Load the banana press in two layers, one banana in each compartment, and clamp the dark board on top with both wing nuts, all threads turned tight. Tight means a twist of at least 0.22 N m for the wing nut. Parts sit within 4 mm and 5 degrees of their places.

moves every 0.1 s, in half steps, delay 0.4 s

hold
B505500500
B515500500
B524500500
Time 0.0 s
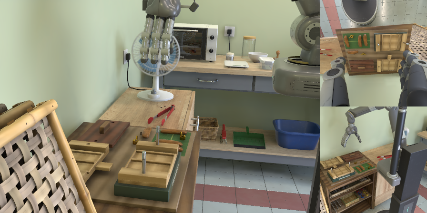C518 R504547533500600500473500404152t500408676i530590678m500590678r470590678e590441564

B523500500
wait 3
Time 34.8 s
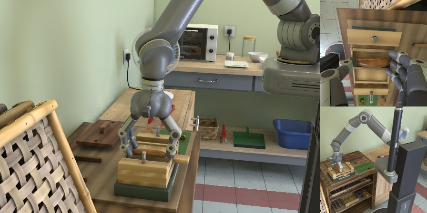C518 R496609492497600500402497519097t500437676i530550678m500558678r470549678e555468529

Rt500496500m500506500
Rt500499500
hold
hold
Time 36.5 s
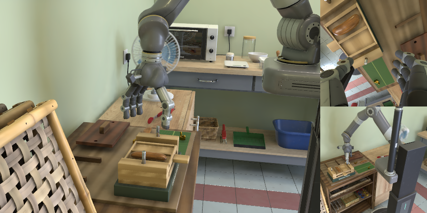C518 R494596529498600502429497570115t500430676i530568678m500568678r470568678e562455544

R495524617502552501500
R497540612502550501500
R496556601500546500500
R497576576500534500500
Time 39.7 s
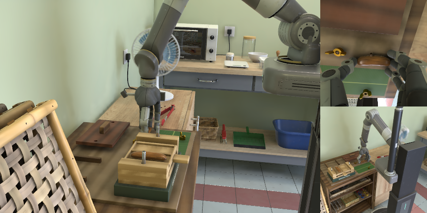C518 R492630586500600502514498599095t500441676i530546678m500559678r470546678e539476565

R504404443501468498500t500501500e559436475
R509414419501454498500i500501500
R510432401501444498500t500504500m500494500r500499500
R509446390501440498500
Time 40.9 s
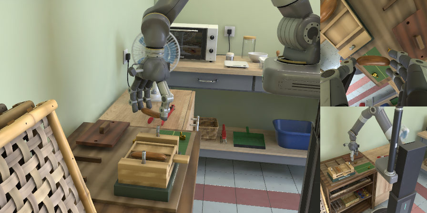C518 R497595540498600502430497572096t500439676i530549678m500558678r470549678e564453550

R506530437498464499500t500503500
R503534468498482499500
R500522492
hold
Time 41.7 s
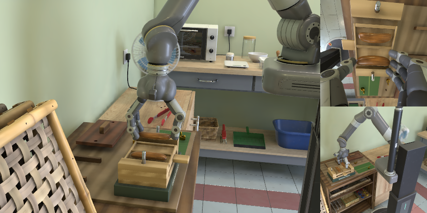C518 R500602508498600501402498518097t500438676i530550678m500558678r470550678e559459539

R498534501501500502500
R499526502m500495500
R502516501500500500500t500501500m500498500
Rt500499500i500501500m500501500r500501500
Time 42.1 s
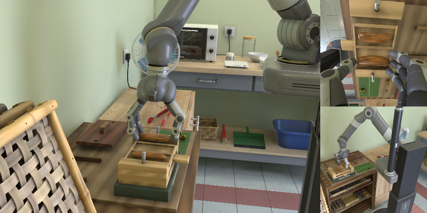C518 R499604508498600500402498519097t500438676i530550678m500558678r470550678e558460539

Rt500498500i500503500m500502500r500503500
Rt500496500i500504500m500503500r500505500
Rt500495500i500507500m500505500r500508500
Rt500492500i500515500m500509500r500515500
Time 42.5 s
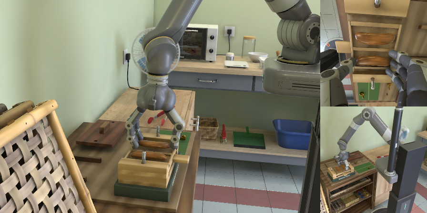C518 R499609508497600501402497519097t500438676i530550678m500558678r470549678e556463537

Rt500495500m500506500r500513500
Rt500498500m500503500
hold
hold
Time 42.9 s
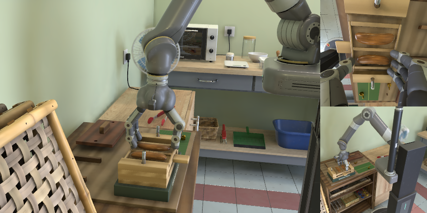C518 R499609508497600501402497519106t500434676i530555678m500563678r470556678e556463537

R500498500
R499484502
R497464503t500509500i500496500m500495500r500496500
R489446518t500516500i500489500m500488500r500489500
R477438537t500514500i500488500m500488500r500488500
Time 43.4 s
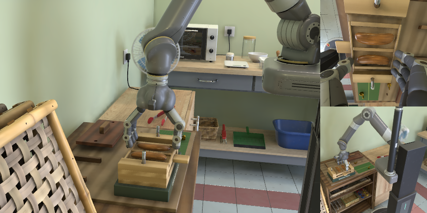C518 R499609508497600501402497519113t500431676i530567678m500567678r470566678e556463537

R457450563t500507500i500488500m500488500r500488500
R441470583501500498500i500488500m500488500r500488500
R433490595t500502500i500488500m500488500r500488500
R432504597t500505500i500488500m500488500r500488500
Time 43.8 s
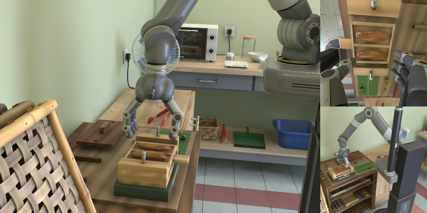C518 R497600511497600501402497519095t500441676i530560678m500560678r470560678e559459540

R433512595499500498500t500509500i500488500m500488500r500488500
R433518595t500512500i500488500m500488500r500488500
R433524595t500512500i500488500m500488500r500488500
R435528594t500512500i500494500m500495500r500494500
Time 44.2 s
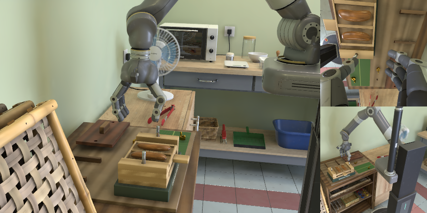C518 R484595529498600501402498519077t500445676i530546678m500545678r470546678e557458549

R435532594t500512500i500495500m500496500r500495500
R436534592500500500500t500501500i500499500m500499500r500499500
R440538585t500506498i500494499m500494499r500494499
R450540573t500504500i500499500m500499500r500499500
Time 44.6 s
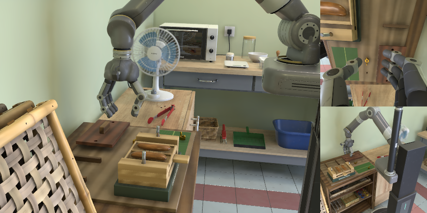C518 R470599550500600500402500519051t500457676i530532678m500531678r470532678e547466559

R467536549
R482530526t500504500
R493518508t500505499i500498499m500497500r500498499
R498506501t500512496i500494498m500493498r500494498
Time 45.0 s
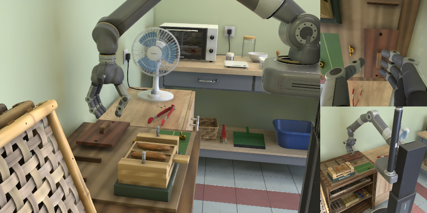C518 R458606568500600500402501519043t500463676i530529678m500529678r470529678e537479569

Rt500501500i500501500m500501500r500501500
hold
Rt500495502m500504501
R502512499
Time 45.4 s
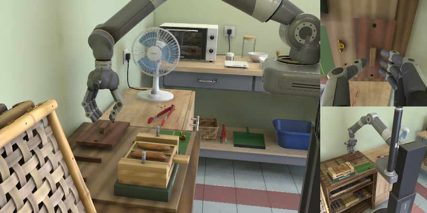C518 R453613575500600500402500519036t500468675i530528678m500528678r470528678e533487573

R502524499501500498500
R502534499
R500536500t500503500i500496500m500497500r500496500
R500530500t500511500i500488500m500489500r500488500
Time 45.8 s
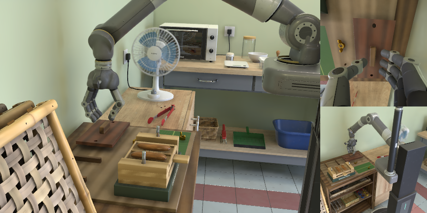C518 R452613575500600500402500519034t500471675i530528678m500528678r470528678e533486573

R500518500t500511500m500489500
R501510498t500511500i500489500m500488500r500489500
Rt500502499i500499499m500499499r500499499
R500500500t500511495i500495497m500497498r500495497
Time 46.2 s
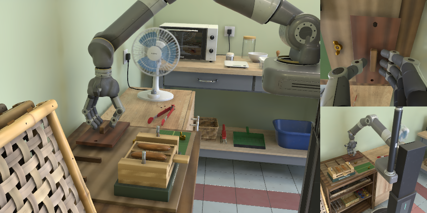C518 R453620575501600500402501519033t500471676i530527678m500527678r470526678e531491572

Rt500521489i500490495m500492495r500490495
Rt500525488i500487495m500488495r500487495
hold
Rt500524489i500486495m500488496r500486495
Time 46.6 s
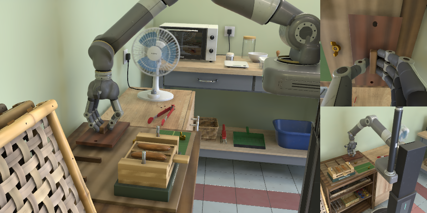C518 R453622575500600500402500519017t500478676i530518679m500518678r470518679e531492572

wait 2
R502480499
R505460491
R517440471
R532430447
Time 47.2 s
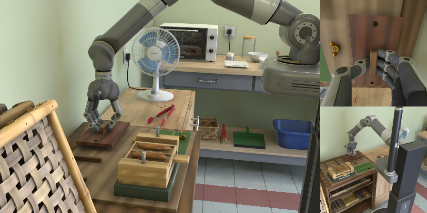C518 R453622575500600500402500519014t500480674i530517677m500518677r470517677e531492572

R544430425
R555440412
R558450406
R557456404
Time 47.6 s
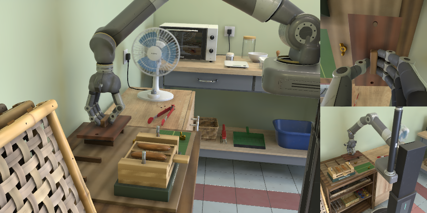C518 R455613570500600500402500519014t500480674i530518677m500518677r470518677e533486571

R559460403
R560462401
R560466401
R560468399
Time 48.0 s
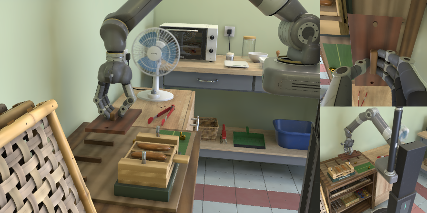C518 R467601551500600500402500519014t500480674i530518677m500518677r470518677e543471562

R560472399
R560474401
R556480406
R552486415
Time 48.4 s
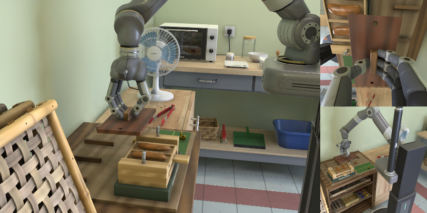C518 R480593529500600500402500519014t500480674i530518677m500518677r470518677e552462552

R539500438
R523512463
R508518486
R501518496
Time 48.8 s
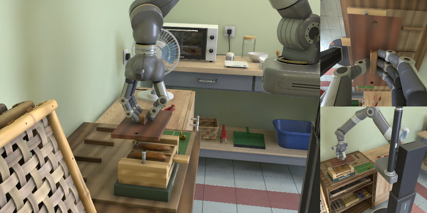C518 R491589510500600500402500519014t500480674i530518677m500518677r470518677e561457542

hold
hold
R501496502
R501498502
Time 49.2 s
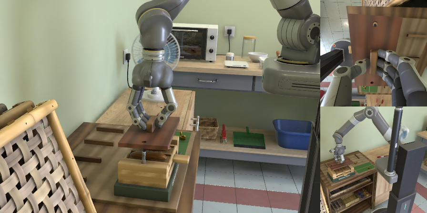C518 R497591500500600500402500519014t500480674i530518677m500518677r470518677e562457538

hold
R502502501499500502500
R504506501500500506500
R503508503
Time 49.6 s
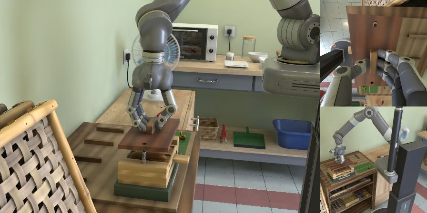C518 R497592500500600500402500519014t500480674i530518677m500518677r470518677e561458538

R500506500
R499508502
R500506500
R502506501
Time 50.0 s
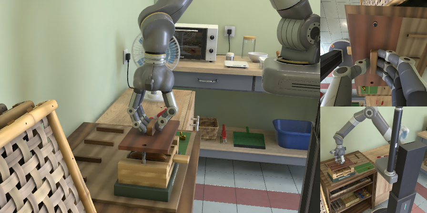C518 R497593500498600500402498519014t500480674i530518677m500518677r470518677e562458537

R500504500
R499504502
hold
R502498501
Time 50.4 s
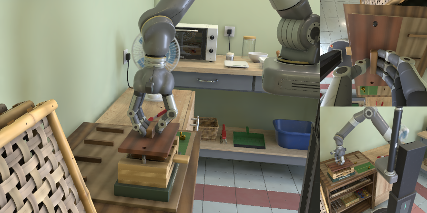C518 R497595500498600500402498519014t500480674i530518677m500518677r470518677e561458537

hold
hold
R500508500
R501522498
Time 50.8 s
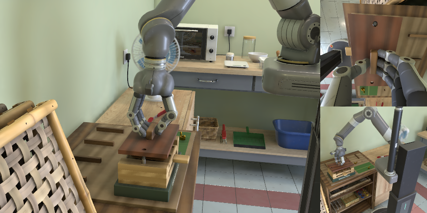C518 R497596501498600500402498519014t500480674i530518677m500518677r470518677e561459537

R501530498
R500524500499500502500t500522490
R502516501t500511496i500493498m500494498r500493498
R502508501t500499500i500501500m500501500r500501500
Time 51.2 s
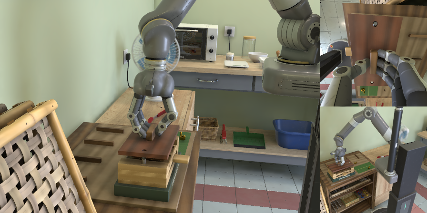C518 R498598500498600500402498519014t500480674i530518677m500518677r470518677e560459536

Rt500498500i500502500m500502500r500502500
Rt500498500i500503500m500503500r500503500
Rt500497500i500504500m500504500r500504500
Rt500491500i500509500m500509500r500510500
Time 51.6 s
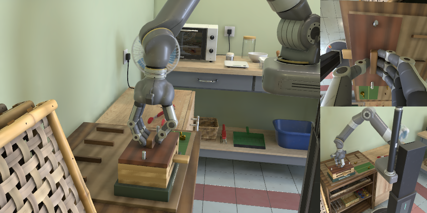C518 R498603500497600500402497519015t500480674i530518677m500518677r470518677e558462535

Rt500489500i500509500m500509500
Rt500492501m500507501
Rt500498501i500502501m500502501
R501490502500502500500t500492501i500509501m500509501r500509501
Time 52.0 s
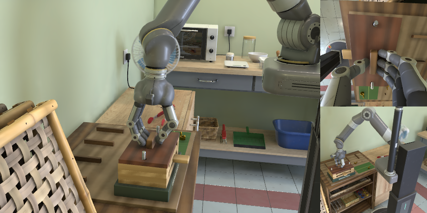C518 R498603500497600500402497519022t500476675i530522678m500522677r470522678e558462535

R503472505t500490500i500511500m500511500r500511500
R510458524500510500500t500490500
R520454552501520498500r500505500
R529466579501532498500
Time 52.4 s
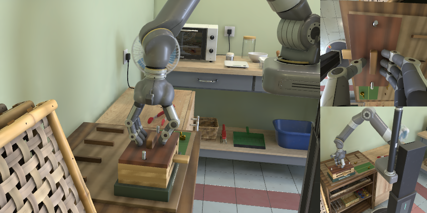C518 R497603500497600500402497519039t500468676i530529678m500530678r470529678e558462535

R536484600501540498500i500501500
R541500610501544498500
R541508610499546498500
R541516612499546498500
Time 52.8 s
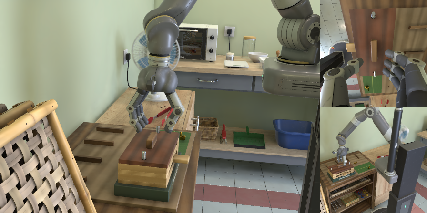C518 R501594508497600500405497530059t500458676i530540678m500540678r470540678e563456539

R541522610501544498500
R540528607501544498500
R540532607501544498500
R538536607500542500500
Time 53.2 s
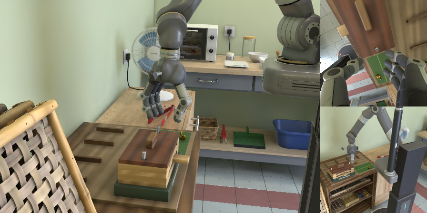C518 R508594529498600500417498556060t500458676i530540678m500540678r470540678e570449547

R537544602500542500500
R534554591501538498500
R528566577500530500500
R519564551500520500500
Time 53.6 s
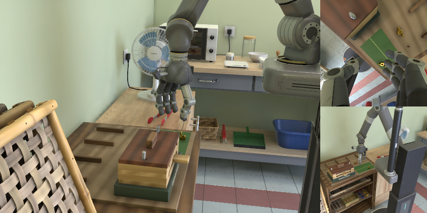C518 R518601556500600500445500583060t500458676i530540678m500540678r470540678e570447555

R510550524500510500500
R503530505
R500512500
hold
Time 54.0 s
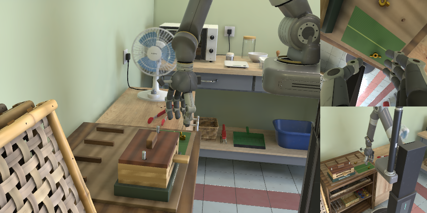C518 R525614574500600500468500595060t500458676i530540678m500540678r470540678e563452564

hold
R501512498
R502526499502500501500
R502536499
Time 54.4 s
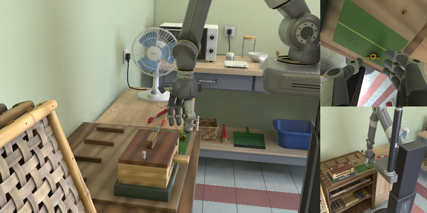C518 R526620576500600499471500596060t500458676i530540678m500540678r470540678e556457568

R501536498t500504500i500496500m500496500r500496500
R500528500t500507500i500494500m500494500r500494500
R500518500t500503500i500499500m500498500r500498500
R502510501t500503500i500498500m500497500r500497500
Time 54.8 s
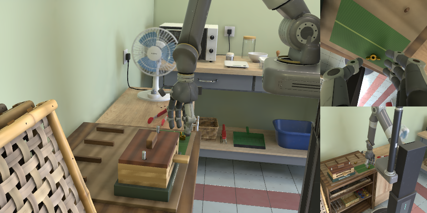C518 R526623576500600500471500596060t500458676i530540678m500540678r470540678e554459568

Rt500505500i500495500m500495500r500495500
Ri500495500
R500498500t500505500i500495500m500495500r500495500
Rt500501500i500501500m500499500r500499500
